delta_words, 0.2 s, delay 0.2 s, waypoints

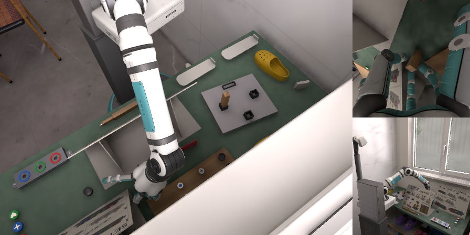R -158 814 153, -42 90 -11, 25 0 -97, 36, tips 0 -26 146, 112 -36 130, 15 21 147, -15 20 147, -112 -36 129. Camera 867, -4 89 45, 100 5 0

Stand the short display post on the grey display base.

R right 0 close 17t500508500i500500500m494492499r506492499l501500501
